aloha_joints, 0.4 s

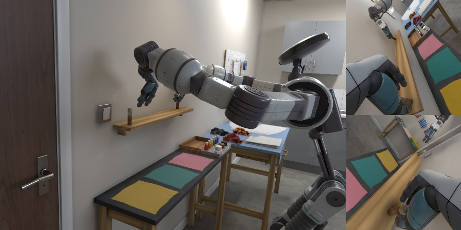R joints 115 41 -81 86 111 -64 -63, 819 -100 1195, 37 5 -93, -13 99 0, 33, tips 21 31 153, 30 85 154, 6 85 154. L joints 117 75 -74 86 118 -79 -75, 706 518 1256, 36 6 -93, -17 99 0, 38, tips 21 -28 154, 30 -87 155, 6 -87 155. Torso joints 488. Base. Camera 51 1520 1437, 44 -88 -19, -89 -46 6
[2.035, 1.308, -1.293, 1.496, 2.057, -1.375, -1.301, 0.32, 0.021, -0.028, 0.154, 0.030, -0.087, 0.155, 0.006, -0.087, 0.155, 2.009, 0.720, -1.409, 1.493, 1.937, -1.115, -1.096, 0.28, 0.021, 0.031, 0.153, 0.030, 0.085, 0.154, 0.006, 0.085, 0.154, 0.488, 0.000, 0.000, 0.000]

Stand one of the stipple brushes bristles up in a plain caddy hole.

[2.035, 1.308, -1.293, 1.495, 2.057, -1.375, -1.301, 0.32, 0.021, -0.028, 0.154, 0.030, -0.087, 0.155, 0.006, -0.087, 0.155, 2.006, 0.720, -1.409, 1.493, 1.935, -1.113, -1.097, 0.26, 0.021, 0.034, 0.153, 0.030, 0.083, 0.154, 0.006, 0.082, 0.154, 0.488, 0.000, 0.000, 0.000]
